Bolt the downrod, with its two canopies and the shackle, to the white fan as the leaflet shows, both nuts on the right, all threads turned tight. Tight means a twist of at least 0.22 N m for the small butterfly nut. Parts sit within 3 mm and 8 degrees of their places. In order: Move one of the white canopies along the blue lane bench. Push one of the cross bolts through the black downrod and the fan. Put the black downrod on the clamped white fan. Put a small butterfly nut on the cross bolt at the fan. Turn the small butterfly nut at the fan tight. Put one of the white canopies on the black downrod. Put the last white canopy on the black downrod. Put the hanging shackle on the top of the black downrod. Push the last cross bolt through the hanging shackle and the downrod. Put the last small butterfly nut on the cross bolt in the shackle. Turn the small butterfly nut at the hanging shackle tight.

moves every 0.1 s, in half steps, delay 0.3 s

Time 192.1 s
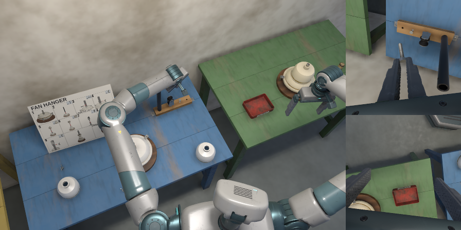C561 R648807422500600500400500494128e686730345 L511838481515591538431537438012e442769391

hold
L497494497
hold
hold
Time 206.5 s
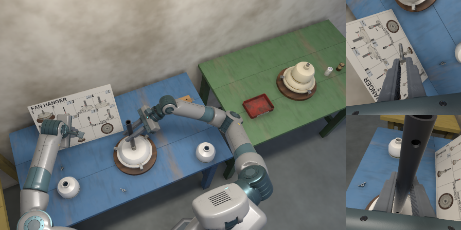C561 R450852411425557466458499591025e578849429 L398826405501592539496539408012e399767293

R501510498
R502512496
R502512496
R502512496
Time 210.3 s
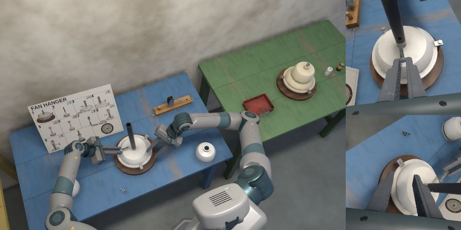C561 R480878397448582476415456530032e594849429 L442883408565570529537504407012e403816305

R428540403546422482500
R423538409544422482500
R418538416541420480500
R417538424537420479500
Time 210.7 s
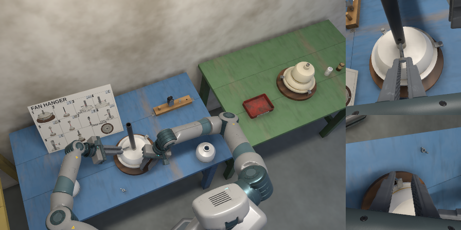C561 R470886381465592483410461481032e567849428 L442883408566570528537503407012e404817306

R417540435533418477500e335452444
R422540448529418477500
R428542464525418476500
R443536476518428477500
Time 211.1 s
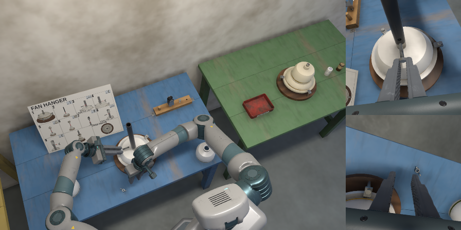C561 R456893369482598491425480437032e538844420 L442883408565570528537503407012e404817305

R457530489514442482500
R476518496509462489500
R489508500
hold
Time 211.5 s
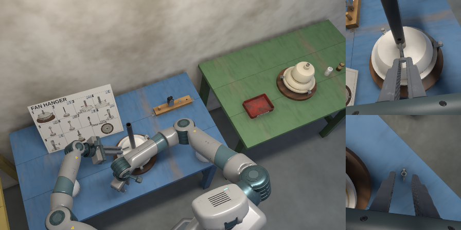C561 R446899364498600498456497410032e519837411 L442883408566570528537503407012e403817305

hold
hold
hold
hold
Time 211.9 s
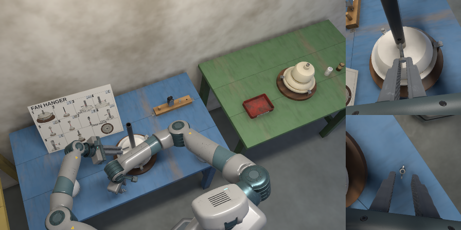C561 R444900364500600500464500407032e516836409 L442883408566570528537503407012e403817305

hold
R502498501
hold
L503496499
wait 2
R504508500
R504518500
R504534502
R502544501500502500500
R502548501
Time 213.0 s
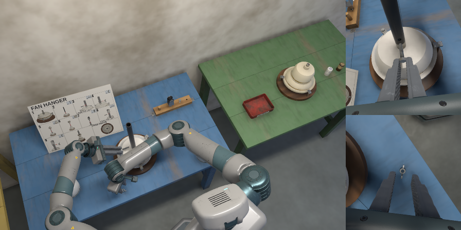C561 R444901364500600500464500407032e516836409 L442883408566570528537503407012e403816305

R503548499
R503540499
R503528499
R503516499
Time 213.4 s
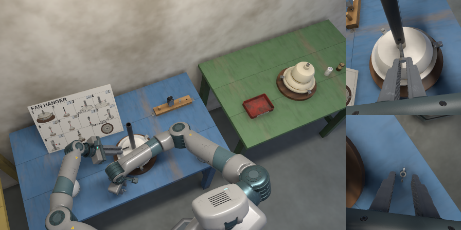C561 R444908364500600500463500407032e517840408 L442883408566570528537503407012e403816305

hold
hold
hold
R502498501500500500468
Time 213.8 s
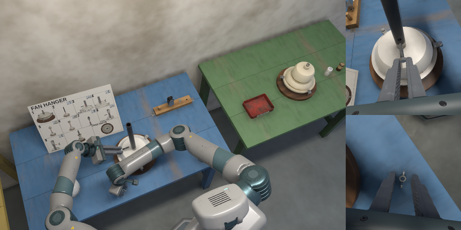C561 R445913364500600500463500407032e518842407 L442883408566570528537503407012e403816305

hold
hold
hold
R503490499
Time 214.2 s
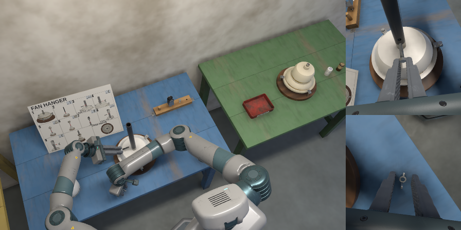C561 R445913364500600500463500407015e518842407 L442883408566570528537503407012e403816305

R503476499
R503458499
R503440499e492466514
R503432499
R502436501
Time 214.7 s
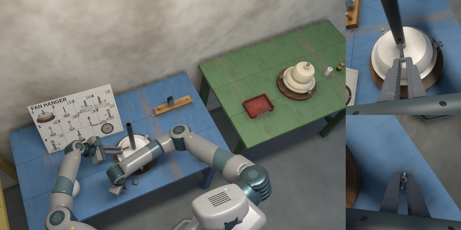C561 R445911364500600500463500407014e518841407 L442883408566570528537503407012e403816305

R503452499
R502470501
hold
R503494499
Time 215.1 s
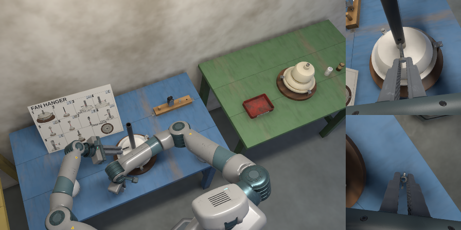C561 R445902364500600500463500407014e516836409 L442883408566570528537503407012e403816305

hold
hold
L504498500
L504498500502496501500
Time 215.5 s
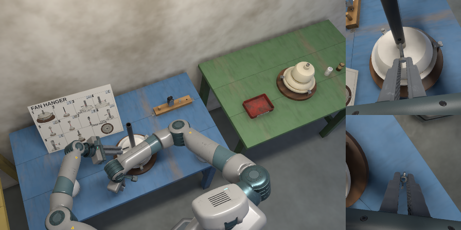C561 R445899364500600500463500407014e516835410 L442883408566570528537503407012e403816305

L508498501
L510498502
L514498504
L516498504
L516498504
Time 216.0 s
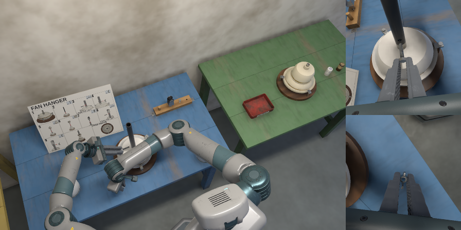C561 R445899364500600500463500407014e516835410 L443883408565570530538504408012e403816304

L515498506
L515498506
L515498506
L516498504
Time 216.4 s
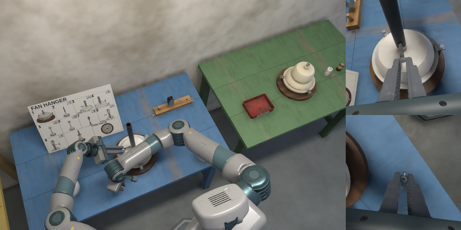C561 R445899364500600500463500407014e516835410 L444883409565570530538504408012e403817305

L516498504
L516498504
L515498506
L515498506
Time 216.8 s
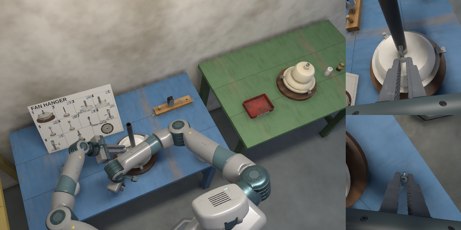C561 R445899364500600500463500407014e516835410 L447883410565570530538504408012e404817306

L517498507
L517498505
L517498505
L516498504
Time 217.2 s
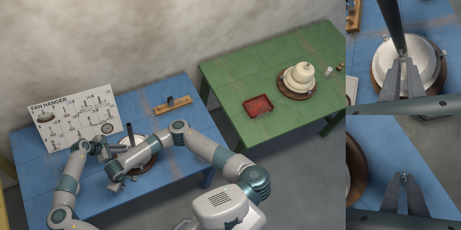C561 R445899364500600500463500407014e516835410 L449883411565570530538504408012e404817307

L516498504
L516498504
L517498505
L515498506
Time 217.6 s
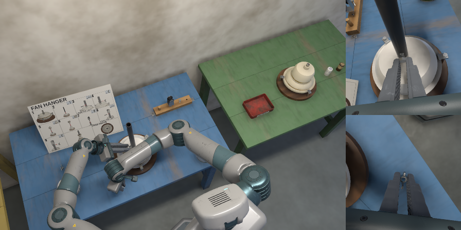C561 R445899364500600500463500407014e516835410 L451883412565570530538504408012e405817308

hold
hold
hold
R514504502496486509500 L503498499
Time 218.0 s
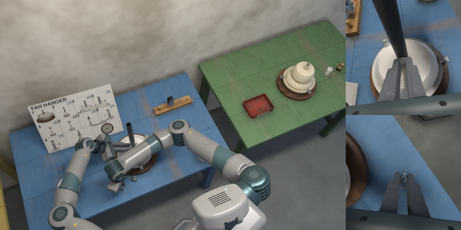C561 R445899364500600500463500407014e516835410 L453883413565570530538504408012e406817309

R531508504495470517500
R552516511492450529500
R566518514491436537500
R572516515492426544500
R574514515495424548500
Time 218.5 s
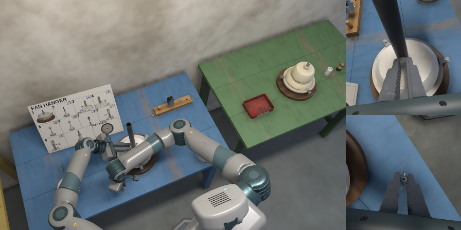C561 R447900364495600499472497404014e523837414 L453883413565570530538504408012e406817309

R574508515500424552500
R573502517504426554500
R570496520509426556500e669496553
R569490522513428557500e668486544
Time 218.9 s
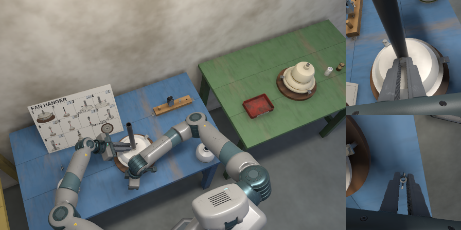C561 R457903367474596489512492401014e546841426 L453883413565570530538504408012e406817309

R563484526518432560500e665478536
R562478528521436563500e662472526
R559472531525438565500
R556468532529442566500
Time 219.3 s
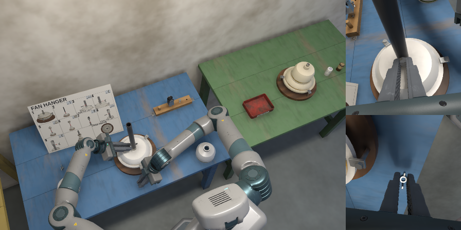C561 R468903371452585479551507414014e573840434 L453883413565570530538504408012e406817309

R552462537533444568500
R548456540536448569500
R544450546540454571500
R537446552542458572500
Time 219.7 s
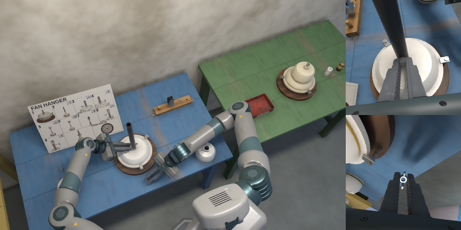C561 R477899376434569470568539438014e597834436 L453883413565570530538504408012e406817309

R528442557544462572500
R521440565545466573500
R508438575547472574500
R495440585549476575500
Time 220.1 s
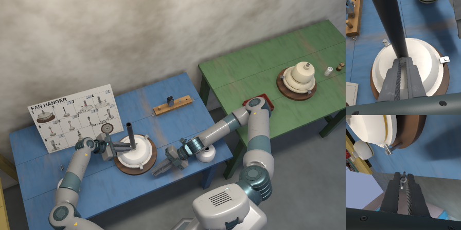C561 R484892384420548464558575468014e612825436 L453883413565570530538504408012e406817309

R472448603549482575500
R448460619546486571500e460546496
R421484627540492560500e419558503
R405504619532496548500e390562504
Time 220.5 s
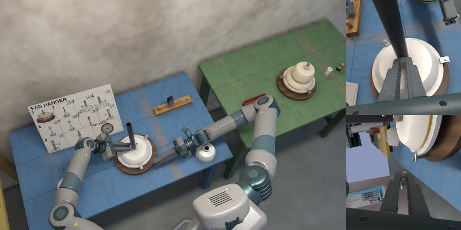C561 R485882396411523460526597499014e617824435 L453883413565570530538504408012e406817309

R409512579520500530500
R424508536
R451502503
hold
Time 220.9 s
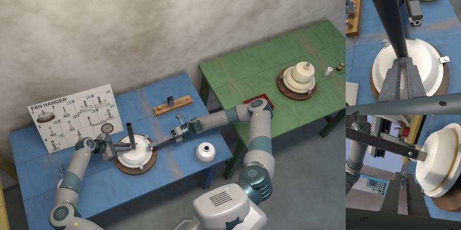C561 R473880416410503457493598521014e604833436 L453883413565570530538504408012e406817309

hold
hold
hold
hold
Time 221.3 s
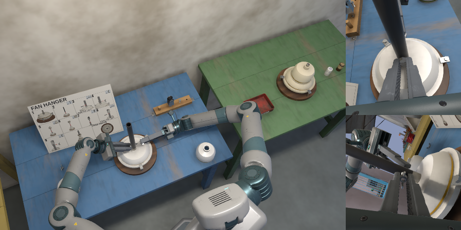C561 R466881418409500458489597523014e599836435 L453883413565570530538504408012e406817309

hold
hold
R500498496
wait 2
R497496497
R497496497
R494496493
R490498492
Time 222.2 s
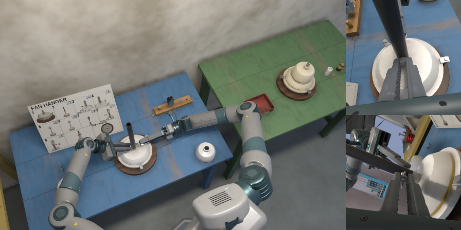C561 R465881418409500458490597523014e598836435 L453883413565570530538504408012e406817309

R487498490
R482498490
R482498490
R484498491
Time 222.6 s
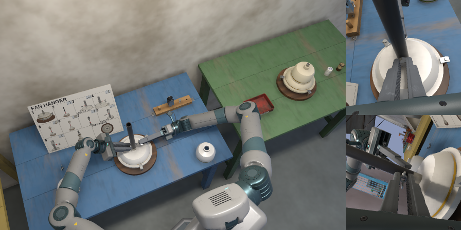C561 R464881417409500458489597523014e597836435 L453883413565570530538504408012e406817309

R489498491
R492496492494502498500
R492496492465500485500
R492498492429500468500
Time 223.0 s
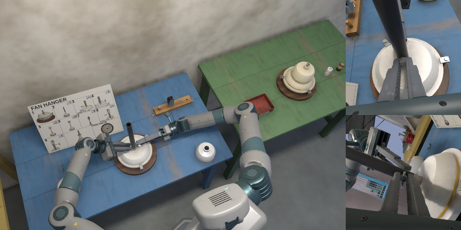C561 R462881416409500458490597523014e596837435 L453883413565570530538504408012e406817309

R494498493400500454500e470470516
R494498493386500446500e466462518
R494498493382500445500e464462518
R494498493380500444500e465464516
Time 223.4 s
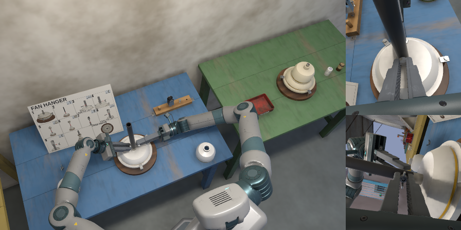C561 R461881416409500459502600495014e594835436 L452883412564571529538504408012e405817309

R494498493380498444500e464468513
R494498493380498444500e464464513
R494498493380498444500e458466513
R494498493380498444500e460464512 L506498500500500500500
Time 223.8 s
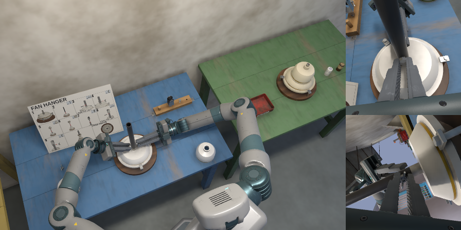C561 R461881416409500459528572436014e591830439 L452883412565570530538504408012e405817309

R494498493380498444500e459466511
R494498493382498445500e459466509
R494498493382498445500e458468508
R494498493380498444500e465478505
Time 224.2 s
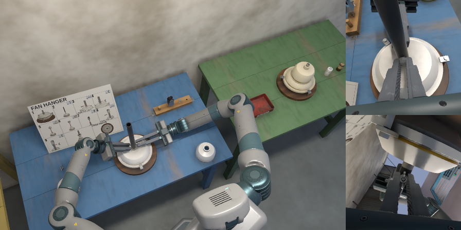C561 R461881416409500459541508409014e586824441 L452883412564571529539503408012e405816309

R494498493380500444500e477484503
R496498494386500446500e489498500
R496498494417500461500
hold
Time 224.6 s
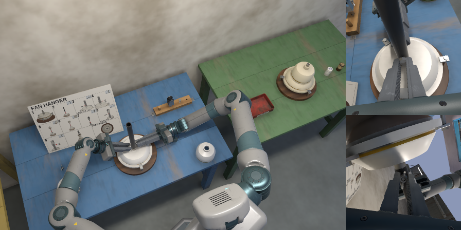C561 R461881416409500459533440427014e582820442 L452883412564571529539503408012e405816309

hold
hold
hold
hold
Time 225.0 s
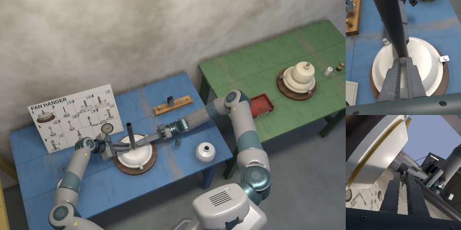C561 R461881416409500459521414453014e582820442 L452883412564571529538503408012e406816309

R496498494498500499534
hold
hold
hold
R513500484
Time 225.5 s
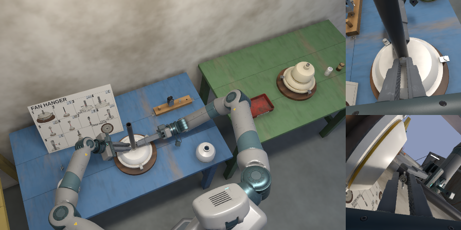C561 R461881416409500459521414454047e582820442 L453883413565571529538503408012e406816309

R531500461
R545492445
R544474442
R527450461
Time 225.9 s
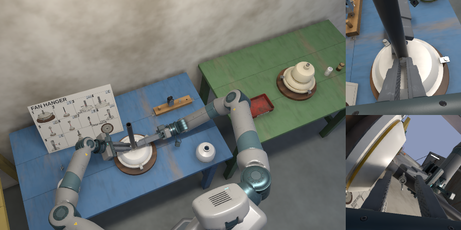C561 R462881414409500459521413455047e584820442 L453883413565570529538503408012e406816309

R506434490500498500500
R490430520
R476438548
R469462565
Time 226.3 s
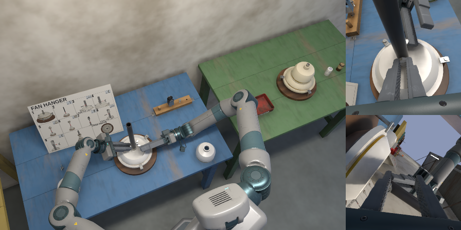C561 R467876407409500459520413455048e591818442 L453883413564571529539503408012e406816309

R467492569
R476526553
R486552529e455534494
R501564498e473544491
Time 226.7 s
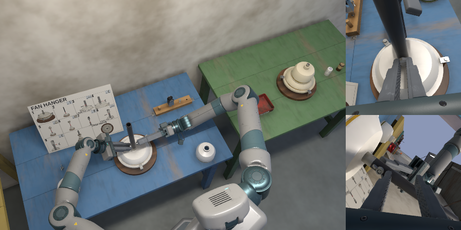C561 R463869415409500458521413455047e589813443 L453883413564571529539503408012e406816309

R515564465e491546490
R527546440e515538491
R533520425e526526494
R530486432e533504499
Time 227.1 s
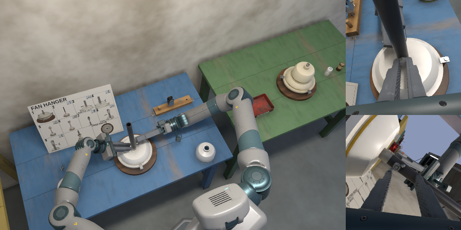C561 R462877418409500458521413455047e584818442 L453883413565570529538503408012e406816309

R523456451
R508438482
R491428516
R477440545
